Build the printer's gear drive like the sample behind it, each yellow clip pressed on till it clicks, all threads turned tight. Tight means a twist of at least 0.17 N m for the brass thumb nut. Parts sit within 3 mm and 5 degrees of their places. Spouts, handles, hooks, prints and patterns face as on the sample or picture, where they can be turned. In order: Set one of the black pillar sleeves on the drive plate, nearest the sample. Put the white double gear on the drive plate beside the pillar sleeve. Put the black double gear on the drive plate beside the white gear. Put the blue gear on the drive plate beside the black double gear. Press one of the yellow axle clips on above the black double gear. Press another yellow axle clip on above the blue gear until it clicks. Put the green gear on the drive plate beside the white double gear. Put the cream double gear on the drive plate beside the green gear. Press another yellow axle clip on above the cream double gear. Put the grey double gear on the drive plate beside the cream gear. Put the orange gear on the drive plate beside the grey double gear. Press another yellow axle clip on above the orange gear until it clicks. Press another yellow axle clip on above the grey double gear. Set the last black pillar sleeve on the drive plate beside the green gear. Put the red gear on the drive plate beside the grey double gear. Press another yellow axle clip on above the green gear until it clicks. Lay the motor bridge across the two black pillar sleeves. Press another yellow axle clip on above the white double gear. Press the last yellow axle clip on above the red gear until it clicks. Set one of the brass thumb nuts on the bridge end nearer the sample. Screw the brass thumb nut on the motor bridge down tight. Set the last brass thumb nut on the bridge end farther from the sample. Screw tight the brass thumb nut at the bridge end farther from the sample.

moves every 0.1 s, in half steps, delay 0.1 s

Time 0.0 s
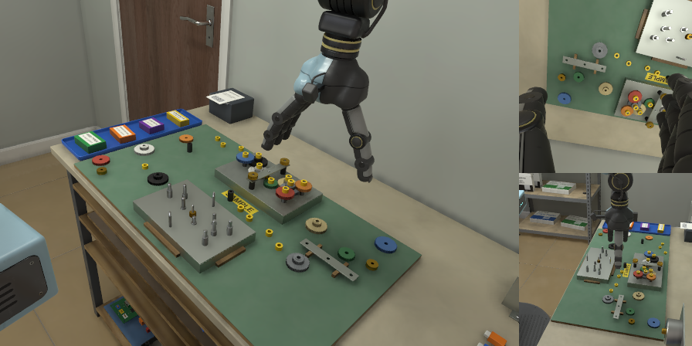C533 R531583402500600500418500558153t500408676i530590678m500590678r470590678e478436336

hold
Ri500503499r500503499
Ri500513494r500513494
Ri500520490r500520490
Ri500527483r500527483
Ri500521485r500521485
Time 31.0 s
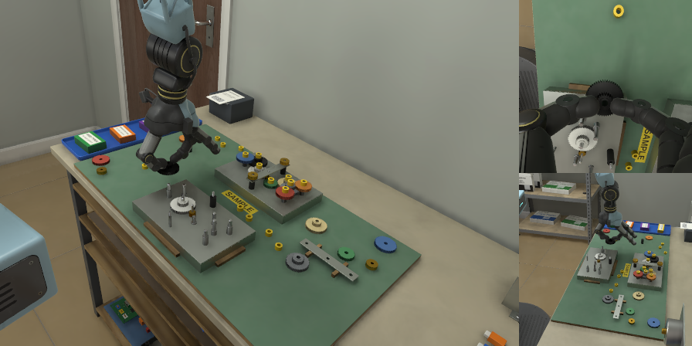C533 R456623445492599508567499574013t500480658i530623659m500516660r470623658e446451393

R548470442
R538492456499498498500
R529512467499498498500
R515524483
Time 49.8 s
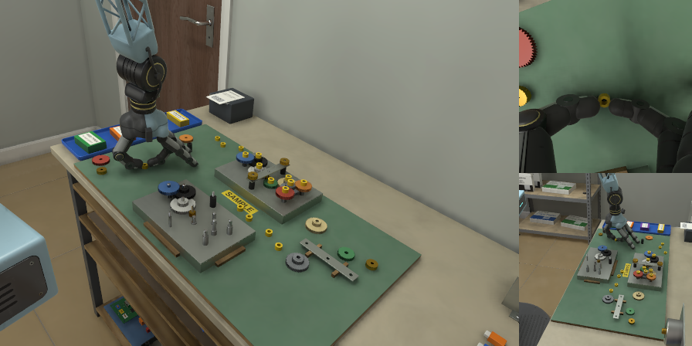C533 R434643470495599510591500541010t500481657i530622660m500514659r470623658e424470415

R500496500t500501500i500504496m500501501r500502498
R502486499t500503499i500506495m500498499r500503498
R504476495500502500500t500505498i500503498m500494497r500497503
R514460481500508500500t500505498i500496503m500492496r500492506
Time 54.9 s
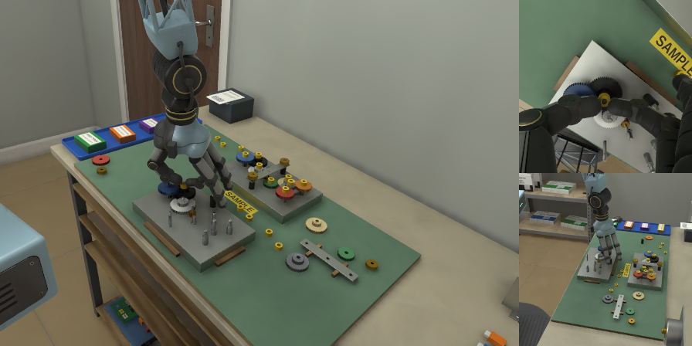C533 R466628431502599511598500482007t500483658i530595676m500513660r470595676e443450393

R527472494500506500500t500499500m500502500
R552476488500512500500t500496500i500513493m500505500r500513493
R580490483500518500500t500497500i500520489r500519489
R596504482500522500500i500520488r500522486
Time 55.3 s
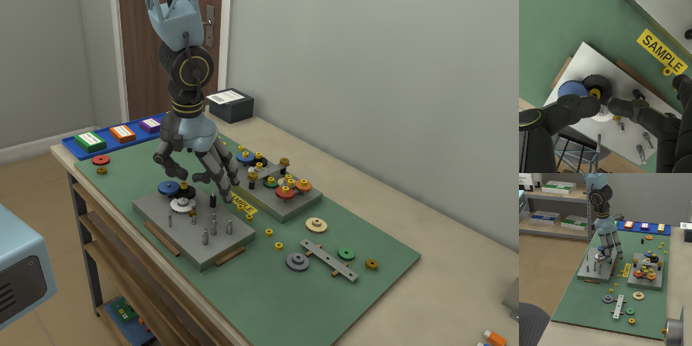C533 R471623430502599511597500478011t500481658i530598675m500515660r470598675e442447390

R602518481500524500500i500516489r500516489
R602524481500524500500i500510492r500511492
R593532482500522500500i500507494r500506495
R581538485500518500500
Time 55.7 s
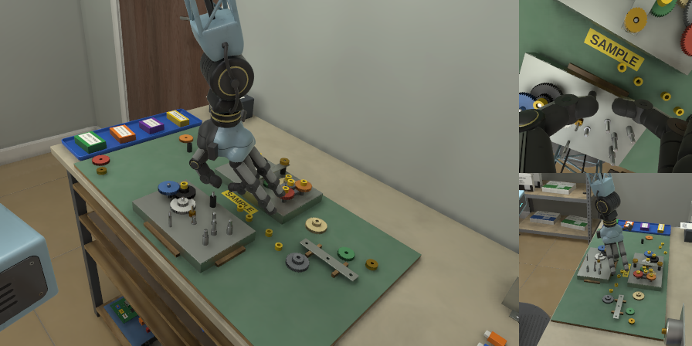C533 R492625427504599510592500462016t500479658i530621661m500518660r470622660e453451390

R556546490499512498500
R532548494501508497500i500501499r500501499
R511540498
R504528499
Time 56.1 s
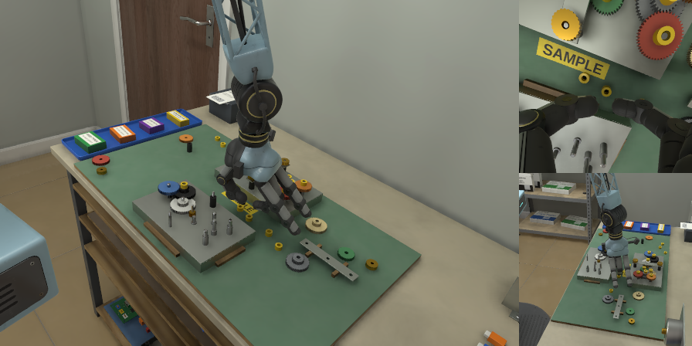C533 R504635424505599509588500453016t500479658i530624657m500518660r470624658e463459392

R500516500r500502498
R498508501
hold
hold
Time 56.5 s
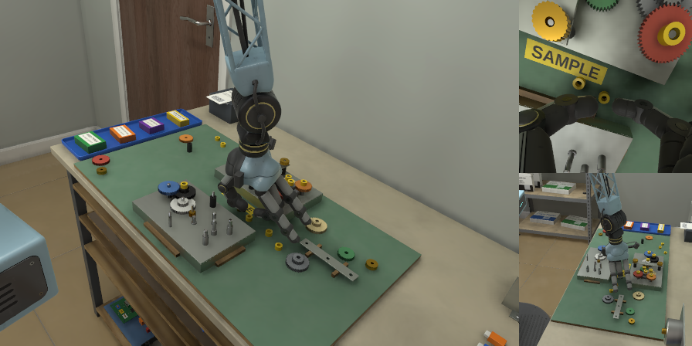C533 R505639424505599510588500452016t500479658i530624657m500518660r470623659e467462393

hold
R499510498
R499518498
R499520498
R500514500
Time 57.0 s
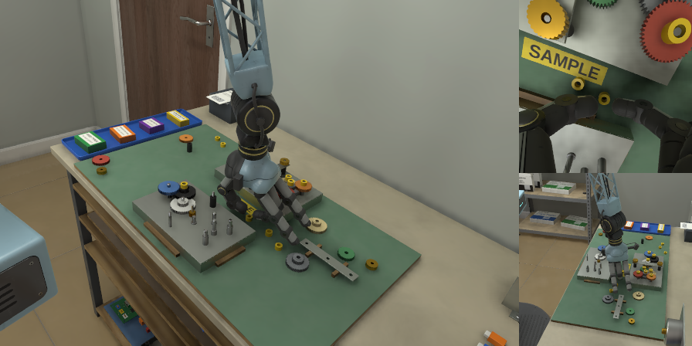C533 R505641424506599510588500453016t500479658i530625657m500518660r470623659e468463393

R500508500
hold
hold
hold
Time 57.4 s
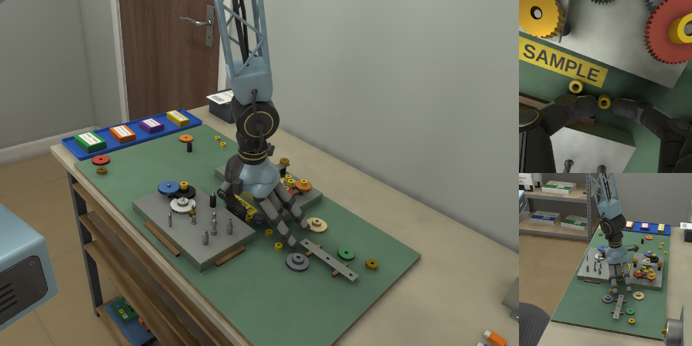C533 R505643424506599510588500453016t500479658i530625657m500518660r470623659e470465394

Rt500504500m500497500r500502498
Rt500505500m500495500
Rt500505500
Rt500504500m500495500
Rt500500499m500498499r500502498
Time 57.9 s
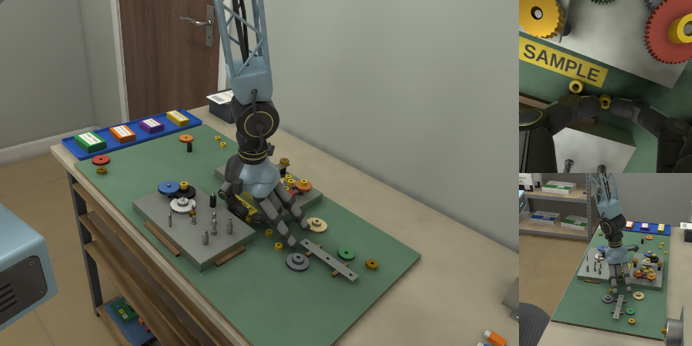C533 R505643424506599510588500452009t500483658i530625657m500515660r470622659e470465393

R500500500t500501498i500496504m500496497r500499500
Ri500493506r500498502
R500496500t500503499i500493506m500495499r500498502
R500486500i500495504m500495499r500499501
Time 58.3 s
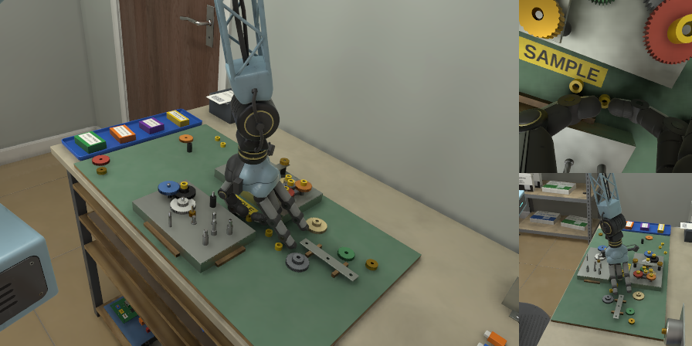C533 R505642424506599510588500453008t500482657i530620661m500514659r470619662e469465393

R498472501t500504498i500494504m500495498r500497502
R493448500t500505498i500494504m500493497r500496503
R484432501498504501500t500506497i500492505m500492496r500496503
R459426507498510501500i500492505r500493505
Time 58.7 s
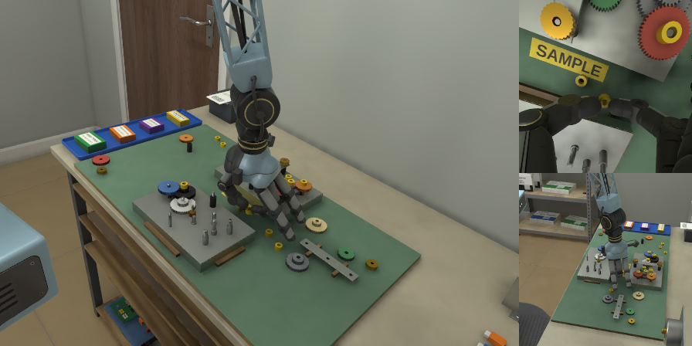C533 R504635424506599510588500452008t500483658i530613666m500513660r470615665e465460392

R431434512498514501500t500507497i500492505m500490495r500493505
R406450514500518500500i500492505r500494504
R397464515500520500500i500492505r500495503
R396476516498522501500
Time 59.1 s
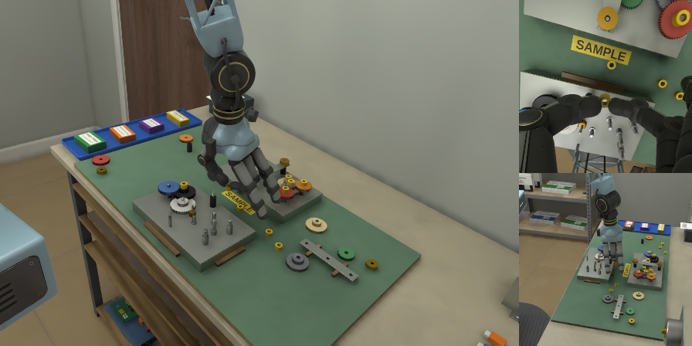C533 R489622426506599510582500443007t500483658i530603673m500514660r470608670e447450391

R397484518498522501500i500496502r500496502
R400490515500520500500r500496502
R403496513500520500500r500496502
R421510511498516501500i500498500r500496502
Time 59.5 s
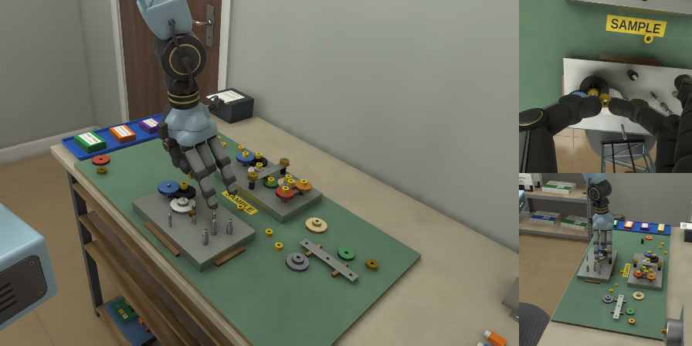C533 R468619430508599509572500431007t500483658i530598675m500514660r470603673e427445393

R442524510498512501500i500498501r500496502
R470530505
R489526502500502500500i500498501r500497501
R499518498
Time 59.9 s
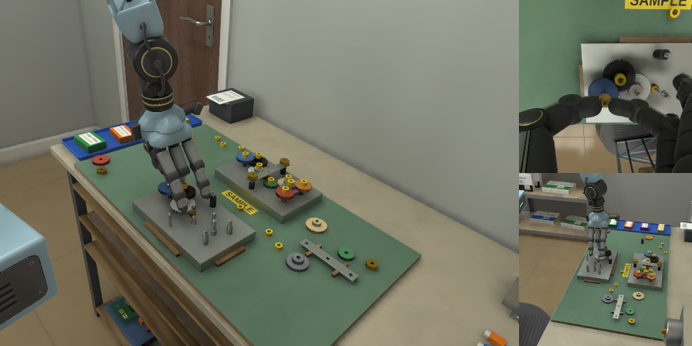C533 R458623431508599507566500425007t500483659i530596676m500514660r470599675e417448397

R500510500i500499500r500497501
hold
hold
hold
R500502500
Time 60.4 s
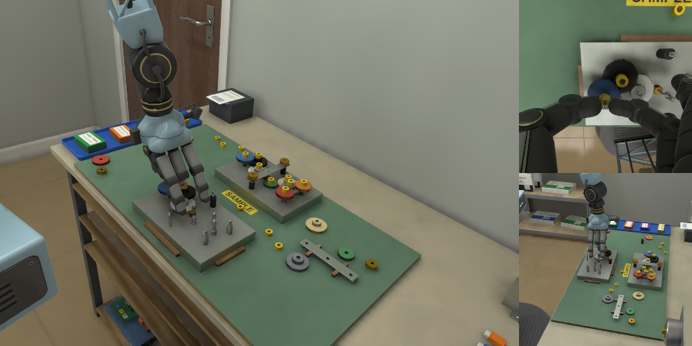C533 R457625431508599507566500425007t500483659i530594676m500514660r470596676e419449398

R498504501
R498506501
R500508500
R500508500
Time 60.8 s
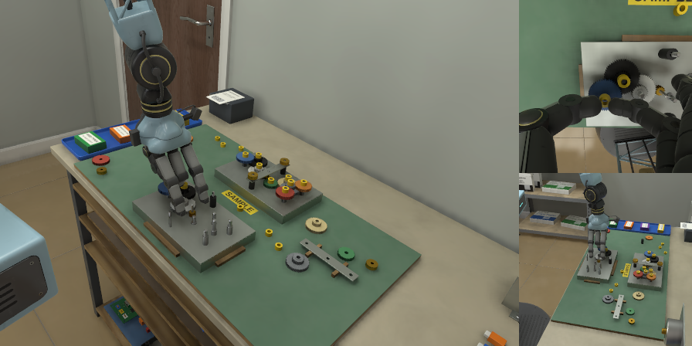C533 R457626432508599507567500425007t500483659i530594676m500514660r470596676e419450399

R500508500
R500506500
hold
hold
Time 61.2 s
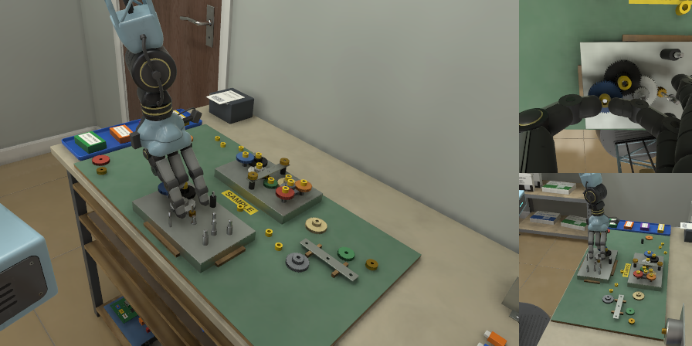C533 R457628432508599507567500425007t500483659i530594676m500514660r470596676e420451400

hold
R499506498t500508495i500502499m500487493r500501500
R500512500t500514491i500505498m500479486r500504498
R502518499t500518488i500503499m500472481r500502499
R502524499i500501500m500472481r500499500
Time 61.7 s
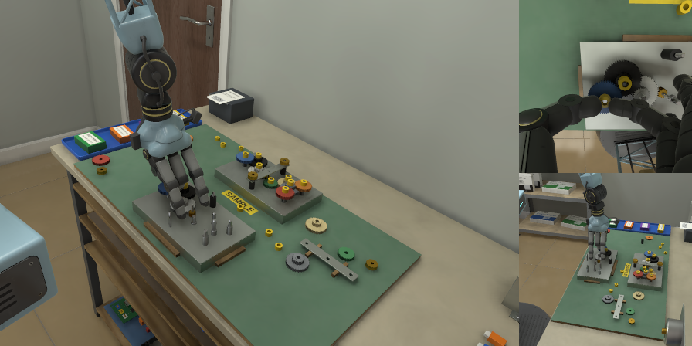C533 R457628432508599508567500425008t500483658i530597675m500514660r470598675e421451400

R499528498i500498501
R499532498i500497501r500498501
hold
hold
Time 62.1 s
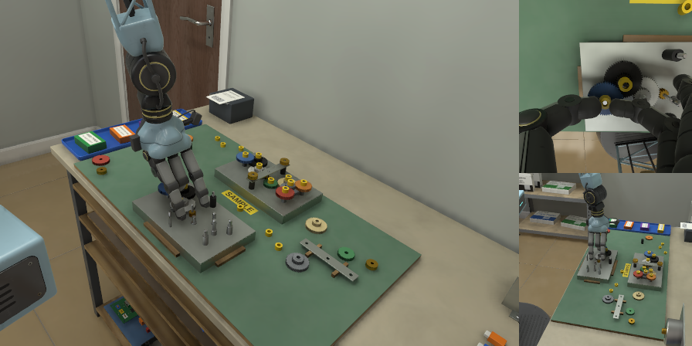C533 R457629432508599508567501425009t500483656i530596676m500515657r470596676e423451400

R499518498
R499506498
R499500498
R499496498
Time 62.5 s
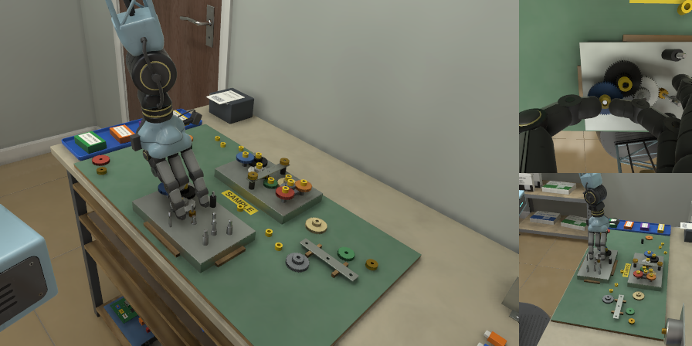C533 R457629432508599508567500425008t500483657i530595676m500514659r470596676e422451400

R499496498
hold
R500498500
hold
Rt500514491m500478486r500499500
R500500500t500505497m500492496
Rt500499500m500499500r500501500
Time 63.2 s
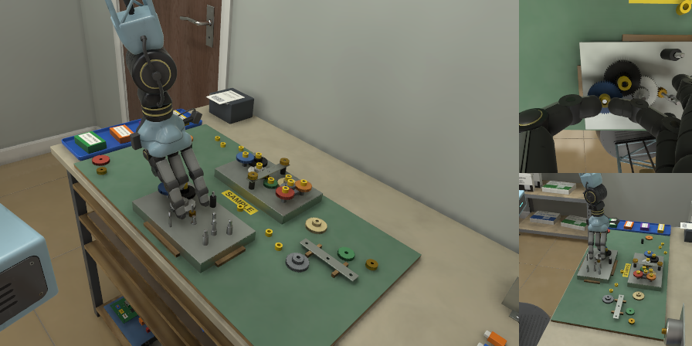C533 R457628432508599507567500425007t500483658i530595676m500513660r470595676e421451400

R500488500m500501500r500501500
R506476498t500499500
R528468491t500498500m500502500
R556468483500502500500t500496500i500514492m500505500r500514492
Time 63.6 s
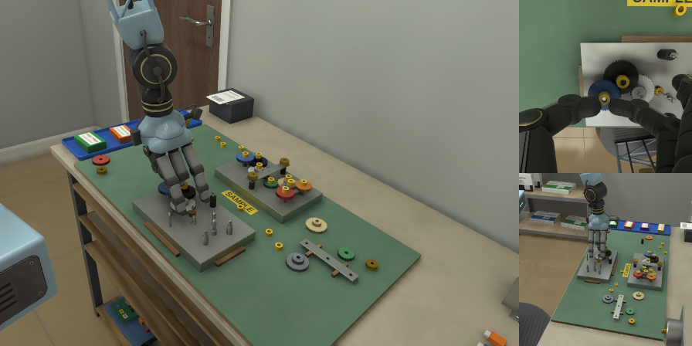C533 R458625431508599507567500425009t500482658i530595676m500514660r470596676e419449398

R583480474500504500500t500493500i500517491m500508500r500519489
R601494467500504500500t500491500i500517490m500510500r500519488
R608504467500504500500t500491500i500514490m500509500r500516489
R608508467500504500500i500513490r500511492
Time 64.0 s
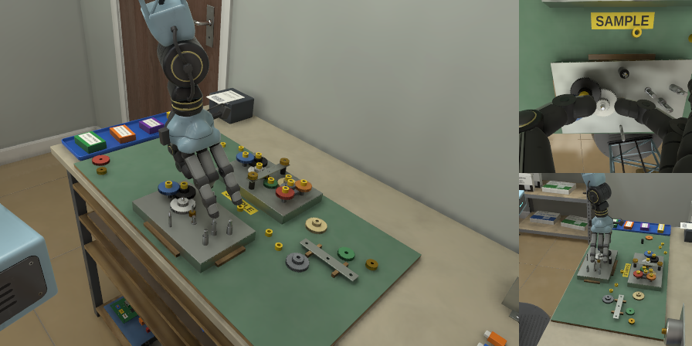C533 R475622426508599507565500424025t500475658i530612667m500523660r470615665e428447395

R607512466500504500500r500507494
R607514466500504500500t500499500i500506495
R608514467500504500500
R605514467500504500500
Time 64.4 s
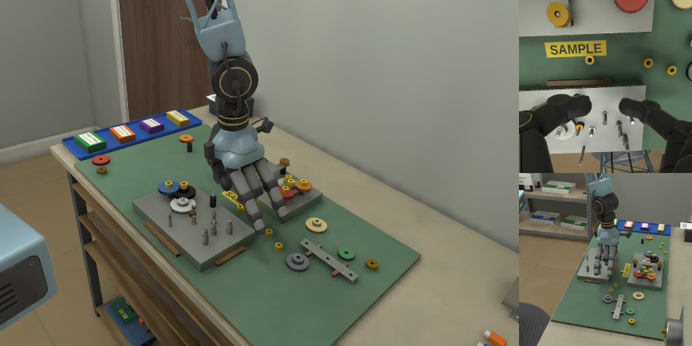C533 R498624419508599507563500422033t500471658i530624658m500527660r470624658e445450393

R605516467501504497500
R608516467501504497500
R605516467500504500500
R605516467500506500500
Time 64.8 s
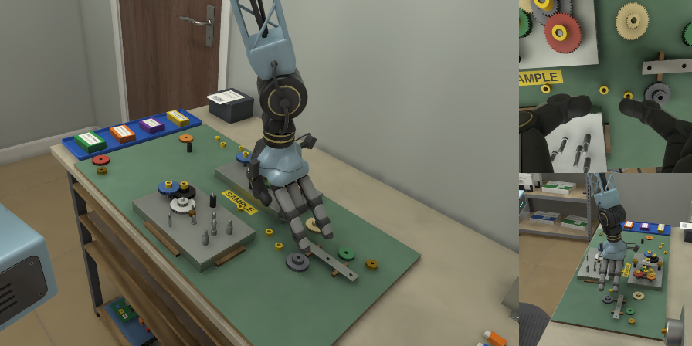C533 R520627412508599507561500420033t500471658i530624657m500527660r470624657e460456391

R605518467
R605520467501504497500
R602522469502504499500
R593522470502504499500
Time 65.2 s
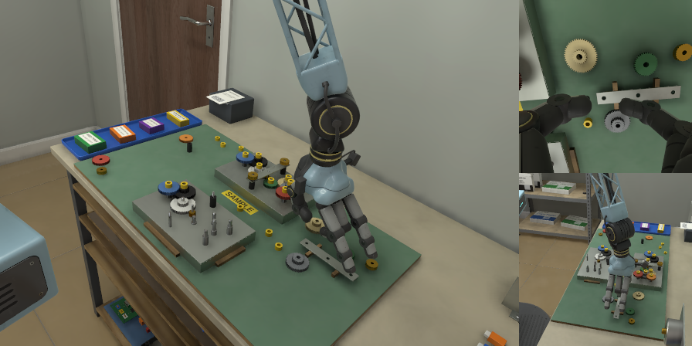C533 R541631405509599506558500419033t500471658i530625657m500527660r470624657e474463388

R577522476
R559524480499502498500
R536526489
R517522496
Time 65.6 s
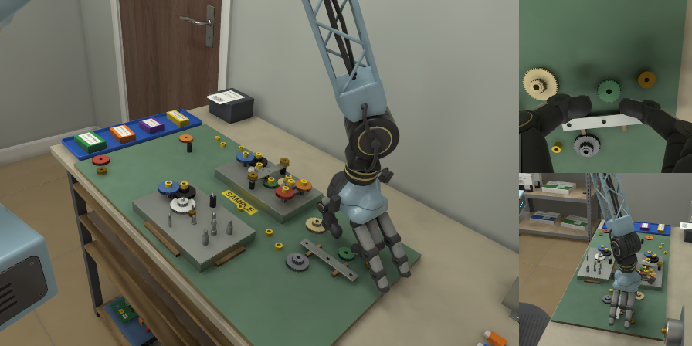C533 R556636400508599506557500418033t500471658i530625657m500527660r470624657e485471386

R502514499
R500506500
hold
hold
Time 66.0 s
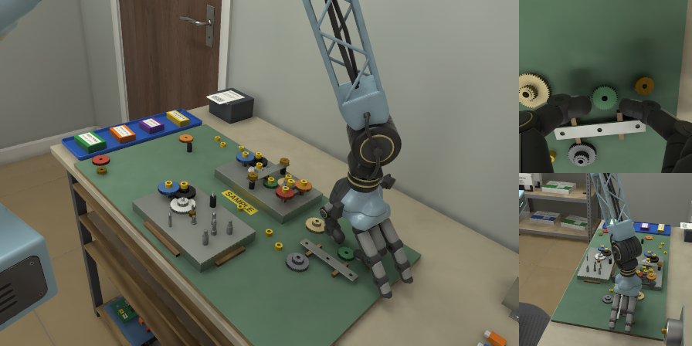C533 R557639400509599506557500418033t500471658i530625657m500527660r470624657e487474386

R500500500
hold
R500502500
R499508498
R499516498502502499500
R499518498
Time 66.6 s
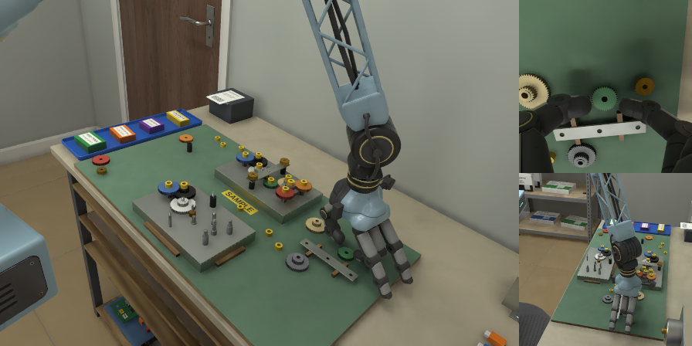C533 R557640400509599506557500418033t500471658i530625657m500527660r470624657e488475386

R497516499
hold
hold
hold
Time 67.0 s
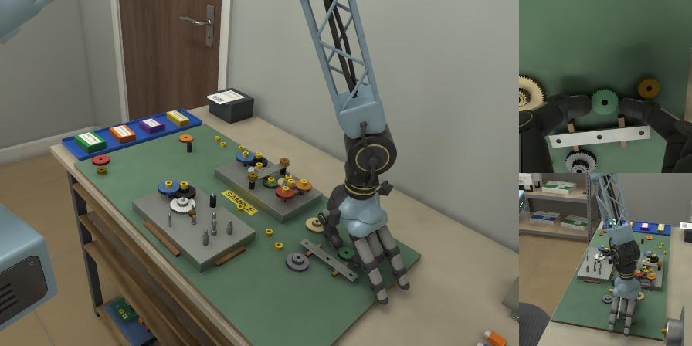C533 R557643400509599506556500417033t500471658i530625657m500527660r470624657e490476386

hold
Rt500503500m500498500
Rt500506500m500495500
Rm500495500
Rt500501500m500495500
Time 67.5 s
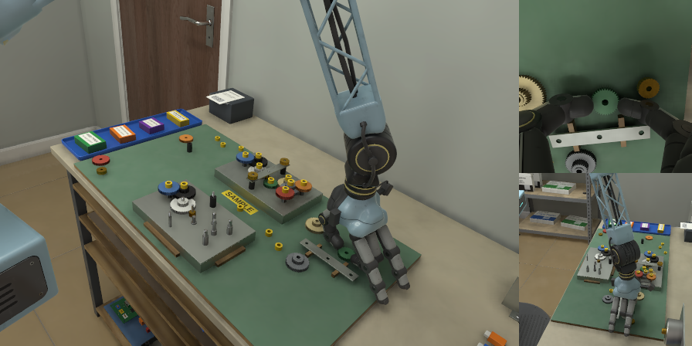C533 R557643400509599506556500417028t500474658i530625657m500525661r470624657e489476386

R500498500t500500499i500499501m500496498r500499501
Rt500501498i500495504m500494497r500494505
Rt500502498i500494505m500496497r500493506
R500498500t500504498i500493506m500495498r500492506
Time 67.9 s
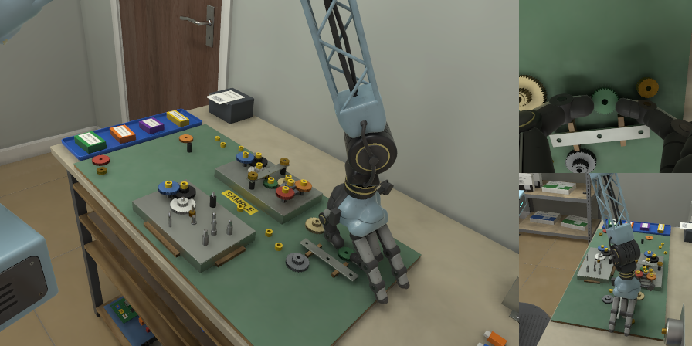C533 R557643400509599506556500417026t500473658i530622659m500522660r470621660e489476386

Ri500493505r500492506
Rt500505498i500492506m500494498r500492506
Ri500492505m500493498r500492505
Rt500506498i500492505m500492497r500492505
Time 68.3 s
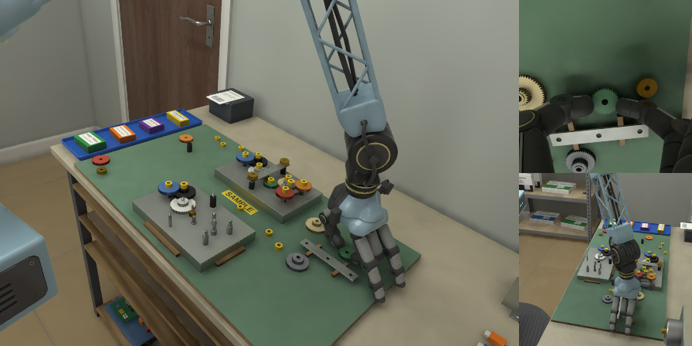C533 R557642400510599506556500417026t500474658i530613666m500523660r470616664e489476386

Ri500506496m500491496r500506495
Rt500506497i500506496r500506495
Ri500506496r500506495
Ri500506495r500505496
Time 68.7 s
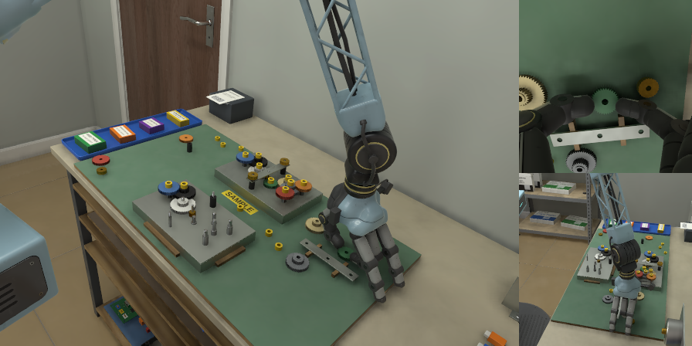C533 R557642400509599506556500417026t500474658i530615665m500523660r470619661e489476386

Ri500506495r500502499
Ri500506495
Rr500501499
hold
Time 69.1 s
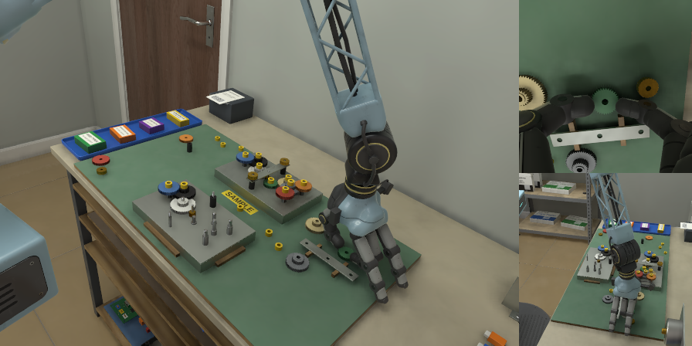C533 R557642400509599506556500417026t500474658i530621659m500523660r470622659e489476386

hold
hold
R498488501
R493476500500496500500
R478466503500486500500
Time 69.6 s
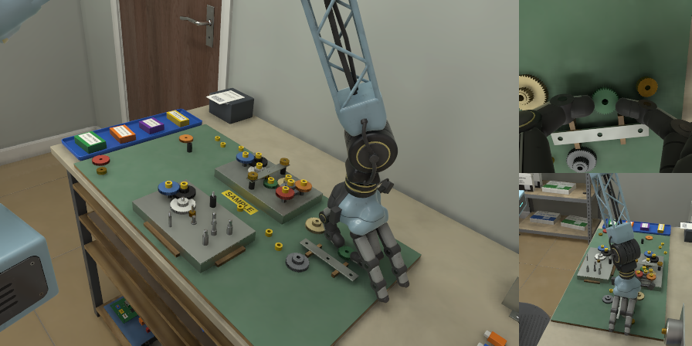C533 R557641400509599507556500417026t500474658i530622659m500523660r470624657e489475386

R462466504500476500500
R447468506500468500500
R439474506498464501500
R435480507498462501500
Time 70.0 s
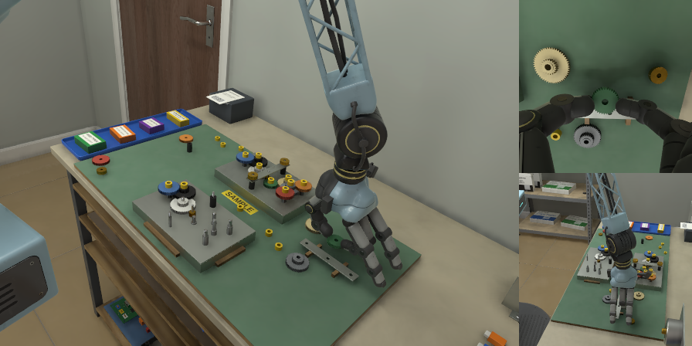C533 R548634401508599508570500429026t500474658i530622659m500523660r470624657e485467382

R434482510500460500500
R436482508500460500500
R437484506501462502500
R436486508499462503500
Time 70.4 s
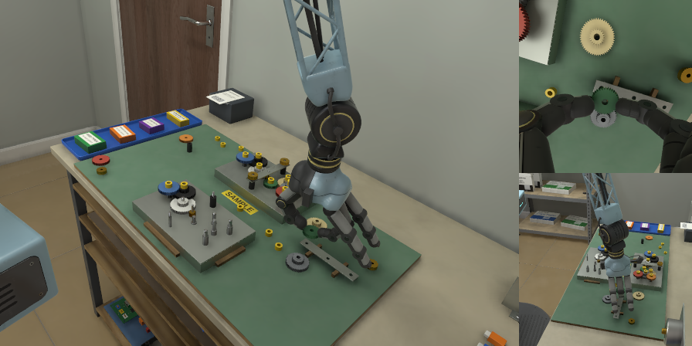C533 R535630403506599510588499452026t500474658i530622659m500523660r470624657e482460377

R436486508498460501500
R434486510500460500500
R435488507501462502500
R437488506501462502500
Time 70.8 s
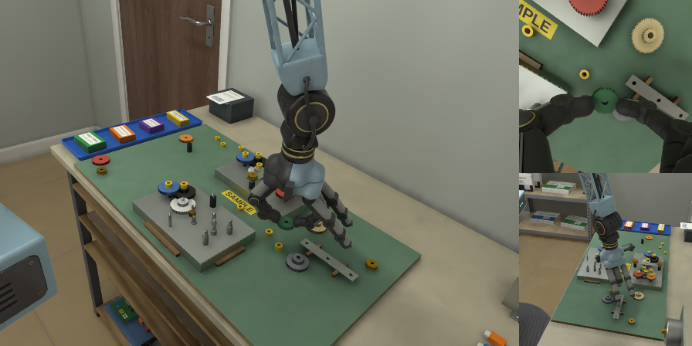C533 R521628405503599511598499479026t500474658i530622659m500523660r470624657e479454374

R436488508500460500500
R434488510500460500500
R435490507498462501500
R437490506498462501500
